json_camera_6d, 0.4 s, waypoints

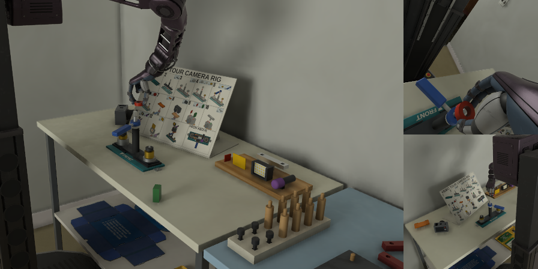R -214 -113 1530, -3 94 34, -94 -15 32, 24, tips 12 20 104, 20 57 105, 5 57 105, -9 36 47, -18 35 43. Base. Camera 636, 3 -94 -34
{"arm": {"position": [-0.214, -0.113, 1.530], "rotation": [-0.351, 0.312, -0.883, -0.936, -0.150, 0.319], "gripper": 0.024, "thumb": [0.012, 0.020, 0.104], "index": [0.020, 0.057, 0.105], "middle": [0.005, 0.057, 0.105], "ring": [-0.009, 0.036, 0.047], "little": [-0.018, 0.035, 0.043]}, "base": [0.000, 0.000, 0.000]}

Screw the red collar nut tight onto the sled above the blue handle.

{"arm": {"position": [-0.212, -0.112, 1.529], "rotation": [-0.352, 0.313, -0.882, -0.935, -0.153, 0.319], "gripper": 0.009, "thumb": [0.014, 0.035, 0.100], "index": [0.019, 0.048, 0.103], "middle": [0.005, 0.049, 0.102], "ring": [-0.009, 0.035, 0.047], "little": [-0.018, 0.034, 0.043]}, "base": [0.004, 0.031, -0.029]}
